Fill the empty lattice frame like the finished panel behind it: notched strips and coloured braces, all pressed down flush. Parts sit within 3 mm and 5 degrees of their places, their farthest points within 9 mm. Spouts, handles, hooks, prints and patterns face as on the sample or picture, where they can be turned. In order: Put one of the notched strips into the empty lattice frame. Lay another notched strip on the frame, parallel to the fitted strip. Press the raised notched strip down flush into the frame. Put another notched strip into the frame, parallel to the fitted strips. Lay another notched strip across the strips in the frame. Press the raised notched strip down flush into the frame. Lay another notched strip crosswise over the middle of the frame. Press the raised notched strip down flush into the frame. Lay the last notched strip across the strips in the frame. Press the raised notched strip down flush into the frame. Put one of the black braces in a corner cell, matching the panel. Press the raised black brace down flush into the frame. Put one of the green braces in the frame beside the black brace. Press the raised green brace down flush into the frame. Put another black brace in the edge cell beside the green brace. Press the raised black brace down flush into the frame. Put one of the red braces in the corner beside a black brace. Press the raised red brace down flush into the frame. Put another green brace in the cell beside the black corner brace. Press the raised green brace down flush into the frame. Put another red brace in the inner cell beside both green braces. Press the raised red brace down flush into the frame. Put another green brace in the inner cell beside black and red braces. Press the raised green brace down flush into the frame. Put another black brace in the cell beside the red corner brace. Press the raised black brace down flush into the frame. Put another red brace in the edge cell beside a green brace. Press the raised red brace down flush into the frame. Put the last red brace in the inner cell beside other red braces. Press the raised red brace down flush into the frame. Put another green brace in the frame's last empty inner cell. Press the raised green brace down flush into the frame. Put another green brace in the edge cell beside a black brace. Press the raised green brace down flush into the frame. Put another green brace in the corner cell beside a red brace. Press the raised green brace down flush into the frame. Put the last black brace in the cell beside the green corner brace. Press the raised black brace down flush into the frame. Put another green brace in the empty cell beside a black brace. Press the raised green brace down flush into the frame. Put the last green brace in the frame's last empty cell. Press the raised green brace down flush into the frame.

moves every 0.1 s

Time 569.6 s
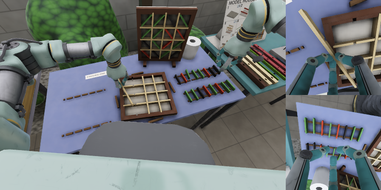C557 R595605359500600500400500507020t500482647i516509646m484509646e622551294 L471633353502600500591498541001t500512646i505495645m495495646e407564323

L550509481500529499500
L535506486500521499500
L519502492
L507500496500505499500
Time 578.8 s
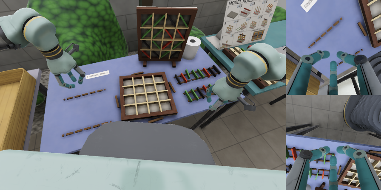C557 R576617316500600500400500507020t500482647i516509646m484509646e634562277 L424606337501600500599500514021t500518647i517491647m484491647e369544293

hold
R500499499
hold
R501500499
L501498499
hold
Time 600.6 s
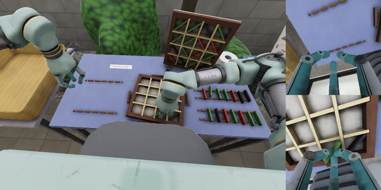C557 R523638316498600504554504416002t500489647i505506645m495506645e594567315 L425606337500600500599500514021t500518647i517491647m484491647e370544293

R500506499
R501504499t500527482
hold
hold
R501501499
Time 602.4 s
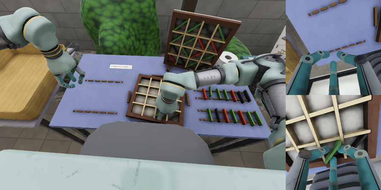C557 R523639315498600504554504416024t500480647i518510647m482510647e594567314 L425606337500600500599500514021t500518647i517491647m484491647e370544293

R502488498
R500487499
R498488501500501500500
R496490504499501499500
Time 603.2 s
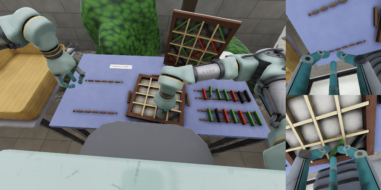C557 R522635318499600502553503415024t500480647i517510647m482510647e592564316 L425606337500600500599500514021t500518647i517491647m484491647e370544293

R501512500
R501514499i500499500
R501516499
R501517499
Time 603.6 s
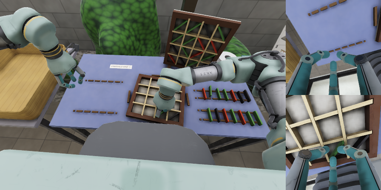C557 R522638318499600502553502415024t500480647i517510646m482509646e591567316 L425606337500600500599500514021t500518647i517491647m484491647e370544293

R501514499
R501510500m500501500
R501510500i500500501m500501501
hold
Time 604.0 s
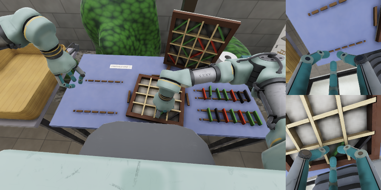C557 R522640318499600502553502415024t500480647i517510646m483509645e591568316 L425606337500600500599500514021t500518647i517491647m484491647e370544294

hold
R501503500i500500502m500502502
R502496500
R505485499500499500500
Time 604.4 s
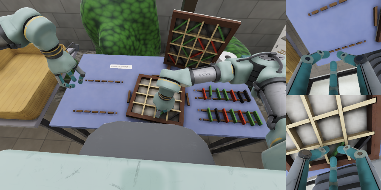C557 R522639318499600502553502415024t500480647i517510647m482510647e591567316 L425606337500600500599500514021t500518647i517491647m484491647e370544293

R512476498500497500500t500502500i499499501m502500501
R526474497500491501500t500504499i495497498m504497498
R542480496500485501500t500501500i499499499m501498499
R559489495500479500500
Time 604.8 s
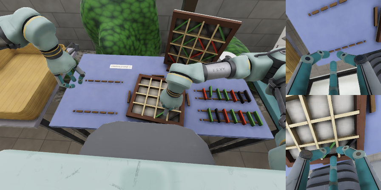C557 R531632317499600502562502421019t500483646i515508646m485509646e598561313 L425606337500600500599500514021t500518647i517491647m484491647e370543293

R569494495500475500500
R573498495499474499500
R574499496499473499500
R574499495499473499500
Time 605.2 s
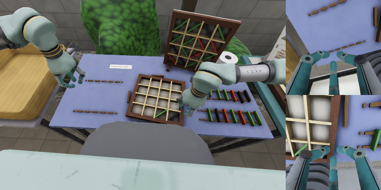C557 R554632316499600501582501443021t500482647i516509646m484509646e617555300 L424606337500600500599500514021t500518647i517491647m484491647e369544293

R575500495500473499500
R575503495500473499500
R575507495500473499500
R572512495500473499500
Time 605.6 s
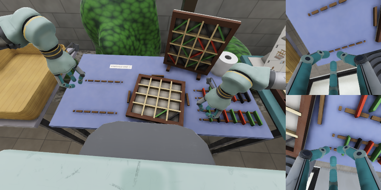C557 R578633315499600501595501470021t500482647i516509646m484509646e632550281 L424606337500600500599500514021t500518647i517491647m484491647e369544293

R567514496500475499500e523496455
R554512496500480499500
R538508498500485499500
R521505498
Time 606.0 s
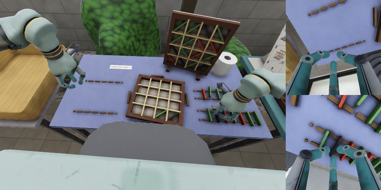C557 R595638314500600500600500491021t500482647i516509646m484509646e638550268 L424607337500600500599500514021t500518647i517491647m484491647e369544293

R509502499500496500500
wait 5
R499498499
hold
hold
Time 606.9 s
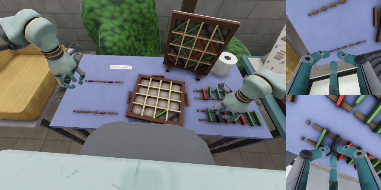C557 R596639314500600500600500493021t500482647i516509646m484509646e639550266 L424607337500600500599500514021t500518647i517491647m484491647e369544293

R499503501
R498507502500499499500
R499512502
R499514500
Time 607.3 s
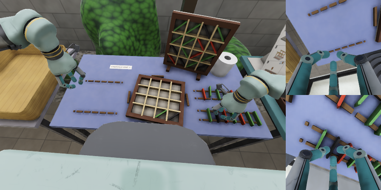C557 R596641315501600500600499494021t500482647i516509646m484509646e639551268 L424607337500600500599500514021t500518647i517491647m484491647e369544293

R500513499
R500510499
R500505499
hold
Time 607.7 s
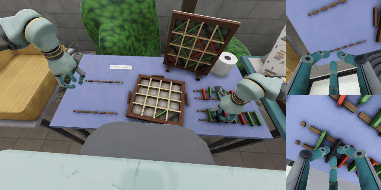C557 R596645315501600500600499494021t500482647i516509646m484509646e638553269 L424607337500600500599500514021t500518647i517491647m484491647e369544293

hold
Rt500504500i496498500m503499500
Rt500505500m504498500
Rt500505500i496498500
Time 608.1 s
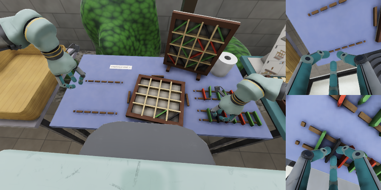C557 R596645315501600500600499494014t500485647i513508647m486508646e638553269 L424607337500600500599500514021t500518647i517491647m484491647e369544293

Rt500505500i495498500m504498500
Rt500500499i495497500m504498500
Rt500499500i500499500m504497500
Rm504497500
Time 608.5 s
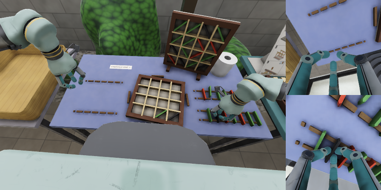C557 R596645315501600500600499494010t500485647i511507647m490506647e638553269 L424607337500600500599500514021t500518647i517491647m484491647e369544293

Rm504497500
Rt500510495i486492493m511493493
Rt500520488i474485482m522486482
Rt500527482i468481472m529482472
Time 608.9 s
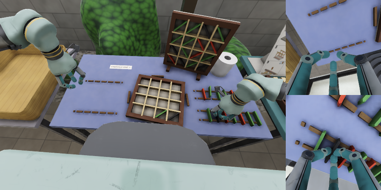C557 R596645315501600500600499494002t500487646i506504645m495504645e638553269 L424607337500600500599500514021t500518647i517491647m484491647e369544293

Rt500526483i472483474m527483474
Rm526483475
Rt500525484i473483475
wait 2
R500493499
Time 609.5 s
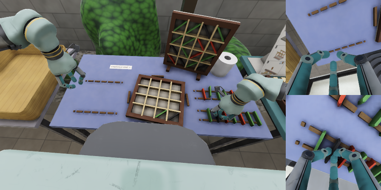C557 R596645315501600500600499494001t500487645i505505644m495505644e638553269 L424607337500600500599500514021t500518647i517491647m484491647e369544293

R499486499
R498475500
R495468500500499500500
R486469500500497500500
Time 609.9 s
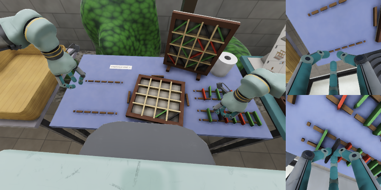C557 R595637315501600500600499495001t500487645i505505644m495505644e639551268 L424607337500600500599500514021t500518647i517491647m484491647e369544293

R473475500500495500500
R456485501500491500500e485492533
R443492503500489500500e477494547
R435497503499487500500
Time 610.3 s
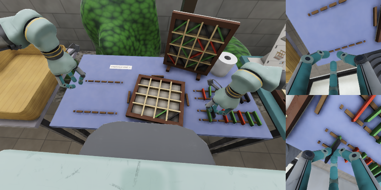C557 R581632316501600500600499504001t500487645i505505644m495505644e635548275 L424606337500600500599500514021t500518647i517491647m484491647e369544293

R431498503499487500500
R430498502500486501500
R431498502500486501500
R431499501500486501500
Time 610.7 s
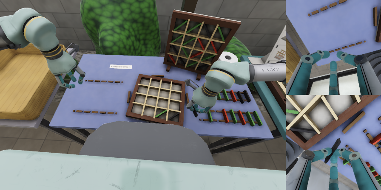C557 R559632317500600500598500520001t500487645i505505644m495505644e623548294 L424606337500600500599500514021t500518647i517491647m484491647e370544293

R431499502500486501500
R431500502500486500500
R431500503500486500500
R431501503500486500500
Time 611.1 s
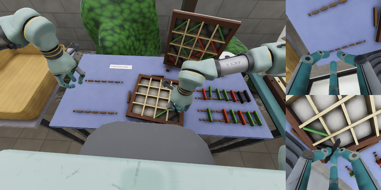C557 R536632318501600500594499535001t500487645i505505644m495505644e604549310 L424606337500600500599500514021t500518647i517491647m484491647e370544293

R432503503500486501500
R434505502501487501500
R439506502501488501500
R451505501500490501500
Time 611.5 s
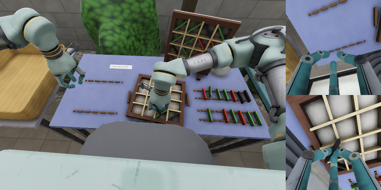C557 R515634320501600500587499548001t500487645i505505644m495505644e583552321 L425606337500600500599500514021t500518647i517491647m484491647e370544293

R466504500500493501500
R482501499
R493500499
hold
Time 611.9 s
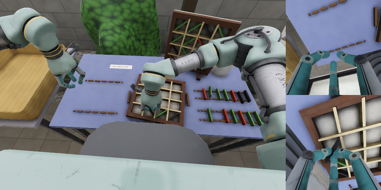C557 R508635320500600500585500552001t500487645i505505644m495505644e575553323 L425606337500600500599500514021t500518647i517491647m484491647e370544293

hold
hold
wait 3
R502499499
hold
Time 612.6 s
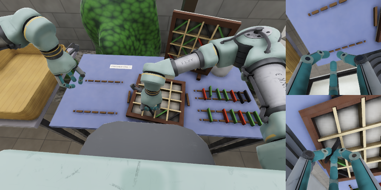C557 R508635320500600500585500552001t500487645i505505644m495505644e575553323 L425606337500600500599500514021t500518647i517491647m484491647e370544293

hold
hold
R501502499
R502506499500499500500
R502508499
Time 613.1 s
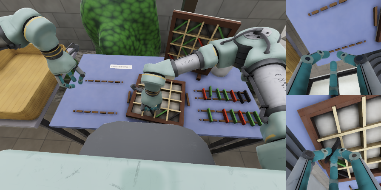C557 R509636320500600500585500553001t500487645i505505644m495505644e575554323 L425606337500600500599500514021t500518647i517491647m484491647e370544293

R501507499
R501506498
R500506498
R501506498
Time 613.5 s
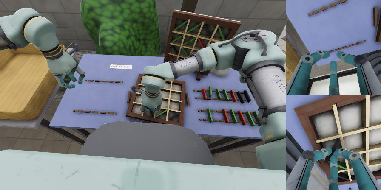C557 R509639320500600500585500553001t500488645i505505644m495505644e575555323 L425606337500600500599500514021t500518647i517491647m484491647e370544293

R500505499
R501504499
hold
hold
R501501499
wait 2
R501500499
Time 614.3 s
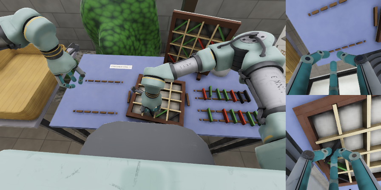C557 R509640320500600500585500553001t500488645i505505644m495505644e575556323 L425606337500600500599500514021t500518647i517491647m484491647e370544293

R501499499t500519490i478486483m521487483
Rt500507497i492495495m508495495
Rt500499500i501500500m499500500
Rt500498500i502501500m498501500
Rt500497500i503501500m498501500
Rt500496499i503501499m497501499
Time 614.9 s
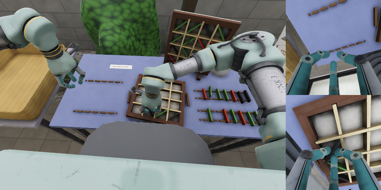C557 R509640320500600500585500553008t500484646i508507645m493507645e575556323 L425606337500600500599500514021t500518647i517491647m484491647e370544293

Rt500494500i508503501m492503501
Ri508503501m490504501
Rt500499501i507503502m492503502
Rt500500501
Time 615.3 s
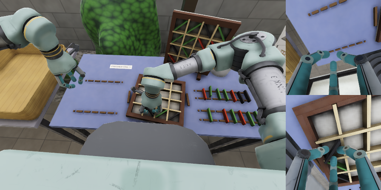C557 R509640320500600500585500553023t500480646i516510646m483510646e575556323 L425606337500600500599500514021t500518647i517491647m484491647e370544293

hold
R501495499
R502492499i501500500
R502488499
R501486499
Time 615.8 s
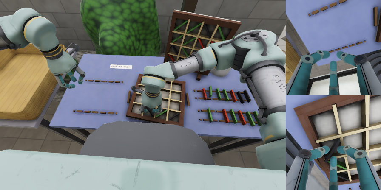C557 R509638320500600500585500553024t500480647i517510646m483510647e575555323 L425606337500600500599500514021t500518647i517491647m484491647e370544293

R498487498
R495490496499500501500
R493496494
R493501494499500502500
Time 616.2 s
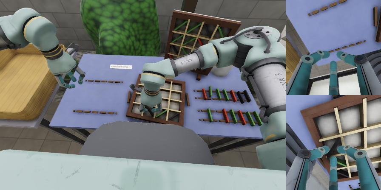C557 R508635319499600499585501553024t500480647i517510646m483510647e574553323 L425606337500600500599500514021t500518647i517491647m484491647e370544293

R495506495
R497509497
R499510498
R500512499
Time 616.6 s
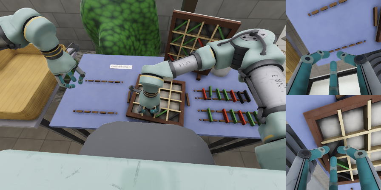C557 R506637318498600499585502553024t500480647i517510646m483510646e573555323 L425606337500600500599500514021t500518647i517491647m484491647e370544293

R501514498
R501514498m499500501
R501512498
R501509498i502500501m498501501
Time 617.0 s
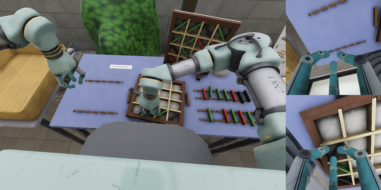C557 R506640318498600499585502553023t500480647i517510646m484509646e573558323 L425606337500600500599500514021t500518647i517491647m484491647e370544293

hold
Ri502500502
Rm498502502
hold
Ri503501503m498502503
hold
R501504498m497503503
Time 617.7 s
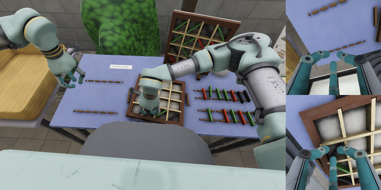C557 R506640319498600500585502553023t500480647i516509646m483509646e573558324 L425606337500600500599500514021t500518647i517491647m484491647e370544293

R501498498
R503490499i504501503
R506479500499501500500
R516474503500503500500t500503499i497498498m504498498
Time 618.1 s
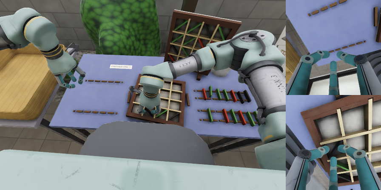C557 R507636318498600499585502553027t500480647i519510649m481512648e574556323 L425606337500600500599500514021t500518647i517491647m484491647e370544293

R529477507500506500500t500502500i497499498m503498499
R543486513500509500500m503498499
R554493517500511500500
R560497520500513499500
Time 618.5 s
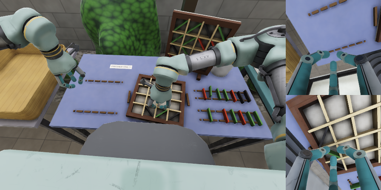C557 R520632323498600499590502544021t500482647i516509647m484509647e586551320 L425606337500600500599500514021t500518647i517491647m484491647e370544293

R562499521500513499500
R563499521501514499500
R563499520501513499500
R563499520501513499500
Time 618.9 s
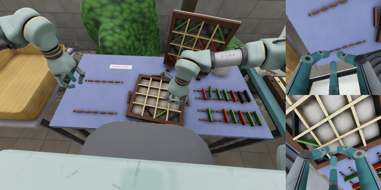C557 R540632330499600500595501530021t500482647i516509647m484509647e602549312 L424606337500600500599500514021t500518647i517491647m484491647e370544293

R563499520500513499500
R563499521500514499500
R563499520500514500500
R563502520500514500500
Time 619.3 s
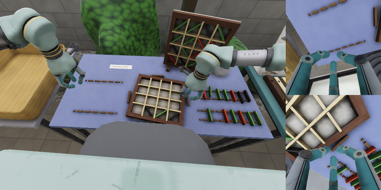C557 R561632337499600500599501515021t500482647i516509647m484509647e615548302 L424606337500600500599500514021t500518647i517491647m484491647e369544293

R563505520500513499500
R561510520500513499500
R559513520501512499500
R551513517501511499500
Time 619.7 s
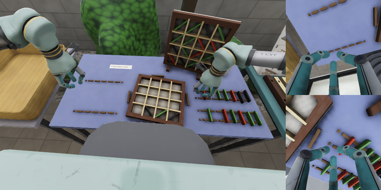C557 R580636344500600500600500500021t500482647i516509647m484509647e622549295 L424606337500600500599500514021t500518647i517491647m484491647e369544293

R539510512501508499500
R525506507500505499500
hold
hold
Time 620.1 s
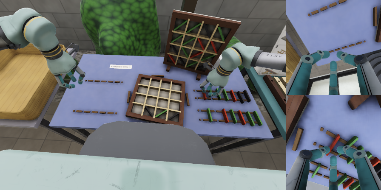C557 R589638347500600500600500494021t500482647i516509647m484509647e624551292 L424606337500600500599500514021t500518647i517491647m484491647e369544293

hold
R500499499
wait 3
R499499499
hold
hold
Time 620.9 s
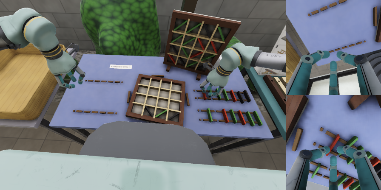C557 R589638347501600500600499494021t500482647i516509647m484509647e624551292 L424606337500600500599500514021t500518647i517491647m484491647e369544293

hold
R499503501500501501500
R498507502
R498512502
R499514501
